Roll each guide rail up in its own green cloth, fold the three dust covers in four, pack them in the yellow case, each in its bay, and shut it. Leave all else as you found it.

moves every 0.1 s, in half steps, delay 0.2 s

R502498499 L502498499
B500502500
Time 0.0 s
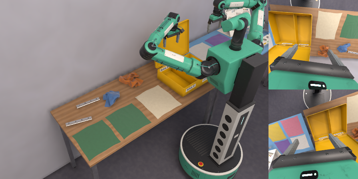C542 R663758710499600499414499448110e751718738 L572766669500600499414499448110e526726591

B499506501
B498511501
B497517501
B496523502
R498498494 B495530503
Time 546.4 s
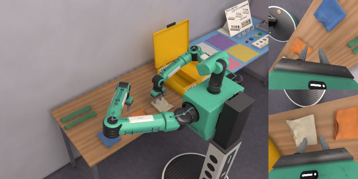C542 R546857609503600501420503440045e619779659 L485835564501600500408501539040e472768473

hold
hold
R507520502
R511542504502498499500
R511546504
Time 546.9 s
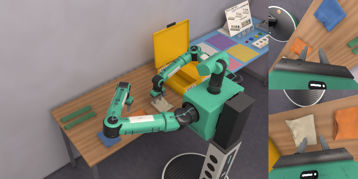C542 R546858609503600501420503440045e619780659 L485835564501600500408501539040e472769473

R508538503503500500500
R505532503
R504526502
R503524500
R504522499
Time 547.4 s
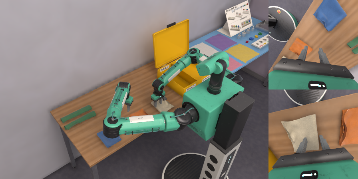C542 R548869610503600503420505440045e619787659 L485835564501600500408501539040e472769473

R504516499
R503512500
R503506500e495500497
hold
hold
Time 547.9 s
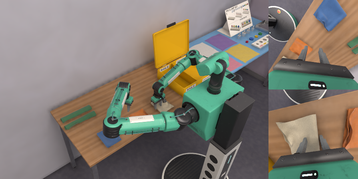C542 R548875610504600503420505440045e618789659 L485835564501600500408501539040e472769473

hold
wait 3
R504498502
hold
hold
hold
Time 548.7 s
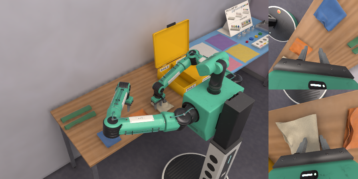C542 R549875611503600503420505440045e618789659 L485835564501600500408501539040e472769473

hold
R502502499
R502504499
R503504500
R503504500
R503504500
R504504499
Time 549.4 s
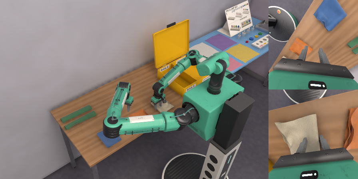C542 R549876611503600503420505440045e618789659 L485835564501600500408501539040e472769473

R504504499
R504504502500500500494
R507504502
R507504502500500500490
R508504503
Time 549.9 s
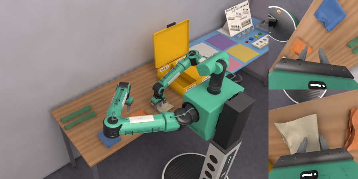C542 R549876611504600503420505440039e618789659 L485835564501600500408501539040e472769473

R508504503498500501495
R508504503
R508504503500500500493
R510504505500500500500
R510504505498500501493
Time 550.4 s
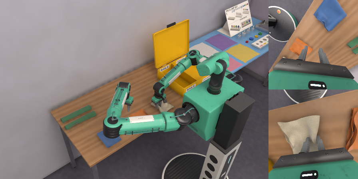C542 R550876612504600503420505440018e620789660 L485835564501600500408501539040e472769473

R510504505
R510504505500500500495
R510504505
R507506505
R507504505
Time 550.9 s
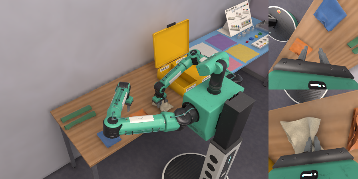C542 R552876613503600503420504440009e622789661 L485835564501600500408501539040e472769473

R510504505
hold
R504504502
hold
hold
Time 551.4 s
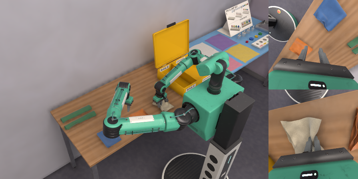C542 R552876613503600503420504440008e622789661 L485835564501600500408501539040e472769473

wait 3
R504494502
R504482502
R504474502
R506470500498502501495
R506470500
R505470503500500503500
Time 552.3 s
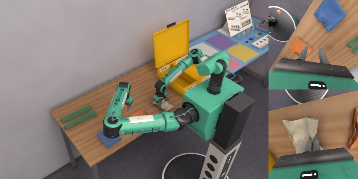C542 R553871614503600502420504440004e624787662 L485835564501600500408501539040e472769473

R505468503500500503500
R507468505498500501500
R508468506498500501500
R510468505497500503500e517480507
R510468505
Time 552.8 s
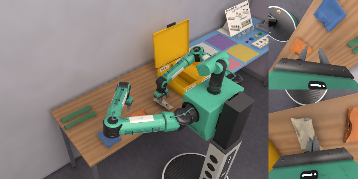C542 R554864615502600502420502440003e627783664 L485835564501600500408501539040e472769473

R508466506498500501500
R508466506500498500500
R508464506500496500500
R508464506500494500500
R507464508500494500500
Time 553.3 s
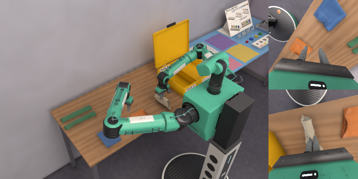C542 R556854616500600500421500439003e631777665 L485835564501600500408501539040e472769473

R507462508500494500500
R507462508500494500500
R507462508500494500500
R505464509500496500500e510480502
R505478506e506482500
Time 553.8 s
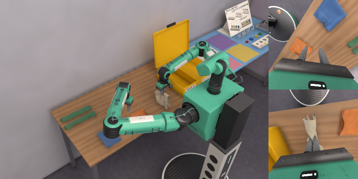C542 R557844618500600500424500435003e635772666 L485835564501600500408501539040e472769473

R504492502500498500500e499494498
hold
R502498499
hold
hold
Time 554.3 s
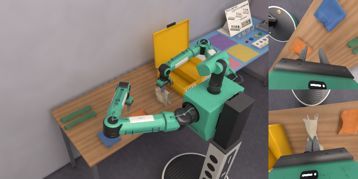C542 R557840619500600500426500433003e636769666 L485835564501600500408501539040e472769473

hold
hold
hold
hold
hold
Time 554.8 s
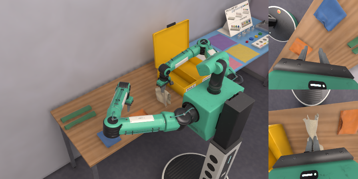C542 R557841619500600500426500433003e636769666 L485835564501600500408501539040e472769473

hold
hold
hold
hold
hold
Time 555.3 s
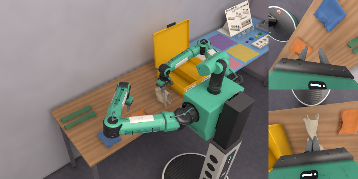C542 R557841619500600500426500433003e636769666 L485835564501600500408501539040e472769473

hold
hold
hold
hold
R507480520500502500500
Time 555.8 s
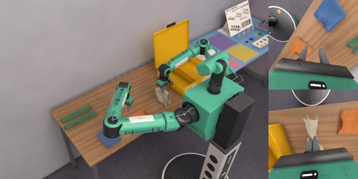C542 R557841619500600500426500433003e636769666 L485835564501600500408501539040e472769473

R510462542500504500500
R512458550
R514462549500504500500
R512462550
R514464549500504500500
